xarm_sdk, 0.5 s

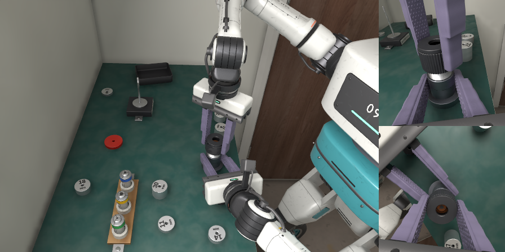R 396 -180 885, 0 0 -100, 58 -81 0, 48. L 397 -181 830, -9 -94 -34, -100 10 0, 42. Base. Camera 657 290 1428, -27 -69 -67, -94 33 4
right.set_servo_cartesian([396.2, -179.6, 884.9, -180.0, -0.1, 35.4])
right.set_gripper_position(319)
left.set_servo_cartesian([396.9, -180.8, 830.2, 180.0, -70.1, -95.5])
left.set_gripper_position(277)
base.move(0.0, 0.0, 0.0)

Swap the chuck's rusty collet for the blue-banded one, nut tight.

right.set_servo_cartesian([397.4, -179.7, 902.4, -180.0, -0.2, 35.6])
right.set_gripper_position(251)
left.set_servo_cartesian([397.3, -180.2, 829.3, 180.0, -69.8, -95.6])
left.set_gripper_position(210)
